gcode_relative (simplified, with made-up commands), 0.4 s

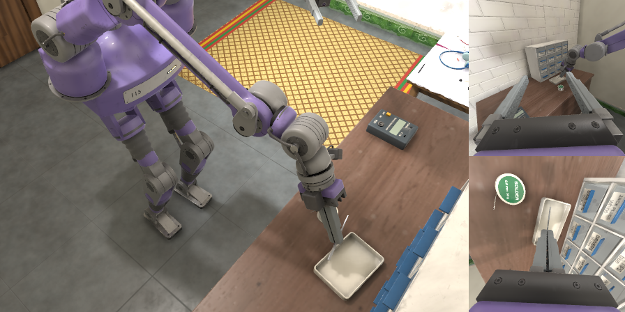R 731 -138 827, 52 -10 -85, 86 4 51, 1. L 477 215 1060, 75 -66 -7, -66 -75 -1, 80. Camera 819 -563 1569, -41 48 -78, 77 64 0

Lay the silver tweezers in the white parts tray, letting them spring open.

T1 G91 G1 X40.4 Y-11.3 Z-8.5 A-3.3 B6.0 C8.3 S0.0
